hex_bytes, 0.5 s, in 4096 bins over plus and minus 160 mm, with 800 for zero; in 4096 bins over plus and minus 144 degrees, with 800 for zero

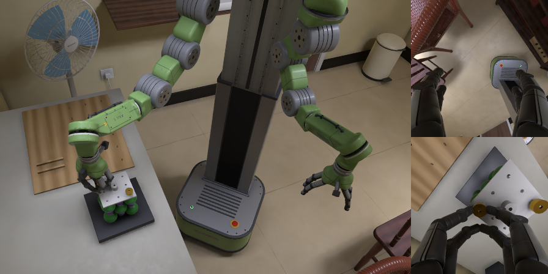R -278 1016 681, 1 100 0, 94 -1 -35, 18, tips 19 -16 146, 18 18 146, -18 6 142, -18 -5 142. L 498 1006 675, 0 100 0, -93 0 37, 126, tips 18 74 147, 18 -74 147, -18 -74 147, -18 74 147. Base. Camera 1993, 6 74 67, 100 -8 0

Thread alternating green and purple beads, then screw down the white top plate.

83476F8027FE7FFA2BF9F800800800800800800800800800800800800800800800800800800000800800800800800800800800800800800800800800800
